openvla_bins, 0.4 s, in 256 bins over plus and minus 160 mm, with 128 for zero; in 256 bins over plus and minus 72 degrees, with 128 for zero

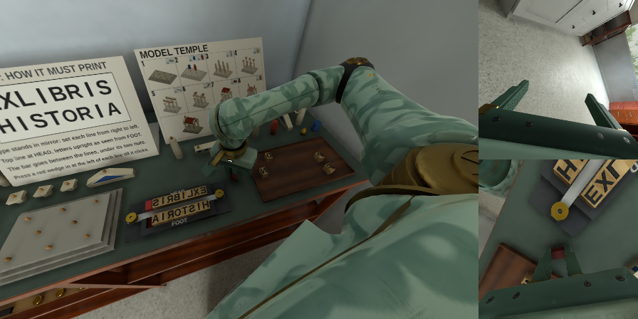R -13 52 483, 1 63 77, -93 -28 25, 24. L -187 917 330, 45 89 -9, -38 10 -92, 110. Base. Head -38 51. Camera 1233, 0 -63 -78

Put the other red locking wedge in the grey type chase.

128 122 121 128 128 128 0 128 128 128 128 128 128 255 128 128 128 128 128
